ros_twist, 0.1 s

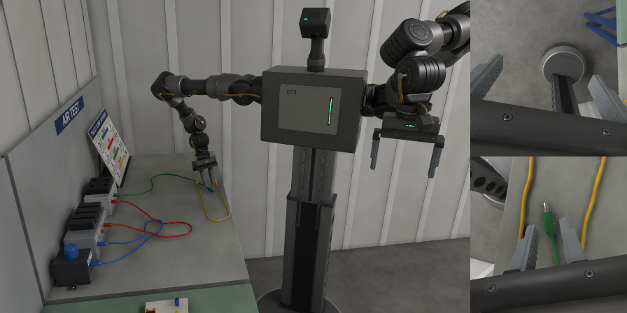R 13 -465 937, 21 33 -92, 84 -54 0, 28. L 555 304 1372, 0 0 -100, 0 -100 0, 110. Base. Camera 1400 246 1710, -85 -36 -38, -38 92 0

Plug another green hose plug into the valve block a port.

right_twist: {linear: {x: 0.013, y: 0.022, z: -0.042}, angular: {x: 0.00, y: 0.00, z: 0.00}}
right_gripper: {position: 0.028}
left_twist: {linear: {x: 0.000, y: 0.000, z: 0.000}, angular: {x: 0.00, y: 0.00, z: 0.00}}
left_gripper: {position: 0.110}
cmd_vel: {linear: {x: 0.000, y: 0.000}, angular: {z: 0.00}}
